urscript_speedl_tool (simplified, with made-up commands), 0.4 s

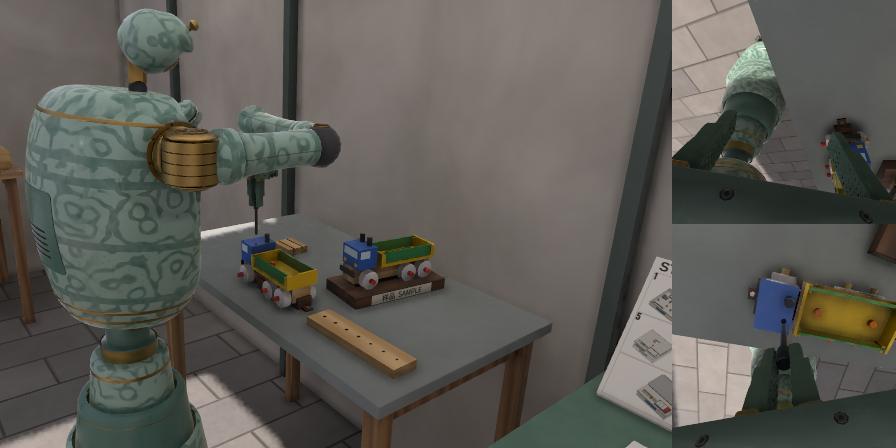R -197 425 1478, 1 100 0, 89 -1 -46, 12. L -428 435 1670, 6 94 -34, 99 0 17, 90. Base. Camera 658, 1 31 95, 100 -4 0

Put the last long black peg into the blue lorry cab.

right: speedl(in_tool([-0.002, -0.001, 0.045, 0.00, 0.00, 0.00]), a=5)
right: rq_move(255)
left: speedl(in_tool([0.000, 0.000, 0.000, 0.00, 0.00, 0.00]), a=5)
left: rq_move(47)
set_base([0.000, 0.000, 0.000])
